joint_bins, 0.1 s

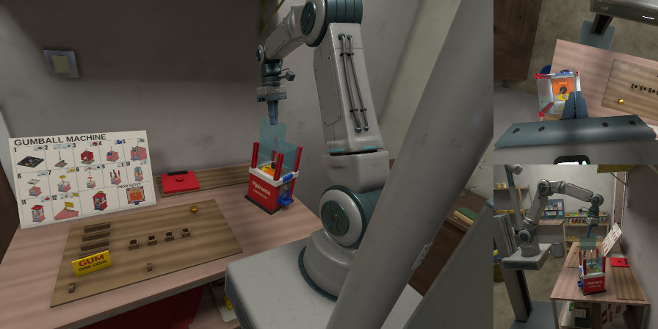R joints 2 26 -11 84 -3 84 -29, 535 -105 373, -26 -8 -96, -31 95 0, 1. Torso joints 597. Base. Camera -167 377 615, 78 -43 -45, -44 -89 9

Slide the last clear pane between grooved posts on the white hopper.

128 128 128 128 128 128 129 1 128 128 128 128
